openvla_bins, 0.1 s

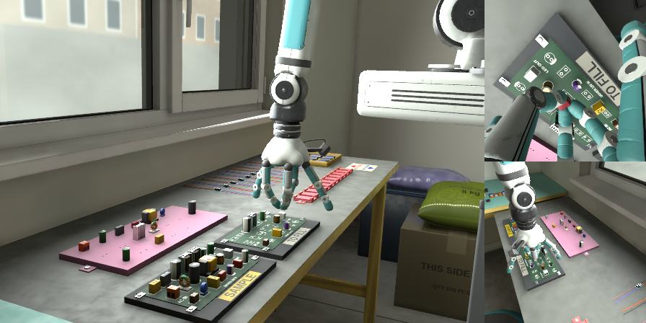R 93 92 1105, -3 98 18, -54 13 -83, 6, tips 0 -10 146, 96 -31 142, 6 9 146, -7 10 146, -89 -29 145. Camera 348, 3 -98 -18

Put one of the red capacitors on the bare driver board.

131 134 130 128 124 128 0 128 128 128 128 128 128 128 128 128 128 128 128 128 128 128
